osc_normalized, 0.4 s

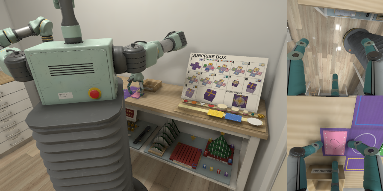R 430 -239 841, 3 -1 -100, 90 43 2, 73, tips 0 -45 147, 40 23 147, -37 21 147. L 439 266 1056, 0 0 -100, 0 -100 0, 142, tips 0 82 147, 71 -41 147, -71 -41 147. Base. Camera -653 -199 1342, 89 -6 -44, -9 -99 -4

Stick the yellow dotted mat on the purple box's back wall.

[0.000, 0.005, 0.008, 0.000, 0.000, 0.000, 0.03, 0.000, 0.014, 0.006, -0.021, -0.009, -0.003, 0.000, 0.000, 0.000, 0.000, 0.000, 0.000, 0.000, 0.000, 0.000, -1.00, 0.000, 0.000, 0.000, 0.000, 0.000, 0.000, 0.000, 0.000, 0.000, 0.000, 0.000, 0.000]
